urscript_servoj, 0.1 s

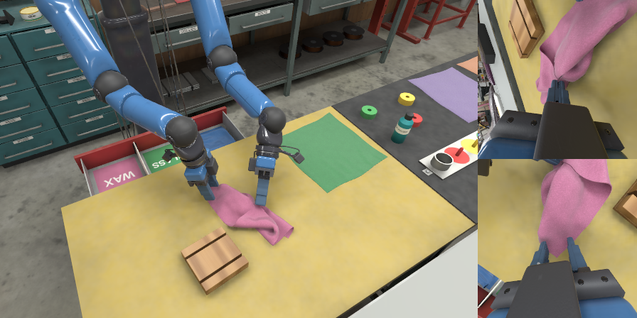R joints -19 30 71 8 -88 -33, 620 5 845, 16 21 -97, 79 -61 0, 39. L joints -1 28 65 31 -59 -136, 725 108 853, 55 -45 -71, -55 45 -71, 1. Torso joints 667. Base. Camera 1144 -189 1564, -60 33 -73, 47 88 0
servoj([-0.3328, 0.5279, 1.2333, 0.1428, -1.5380, -0.5727]) # right
rq_move(149) # right
servoj([-0.0158, 0.4921, 1.1375, 0.5360, -1.0330, -2.3768]) # left
rq_move(251) # left
set_torso([0.667])
set_base([0.000, 0.000, 0.0000])

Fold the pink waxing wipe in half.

servoj([-0.3354, 0.5331, 1.2059, 0.1424, -1.5156, -0.5734]) # right
servoj([-0.0158, 0.4926, 1.1362, 0.5364, -1.0319, -2.3774]) # left
rq_move(254) # left
set_base([0.000, 0.000, -0.0001])
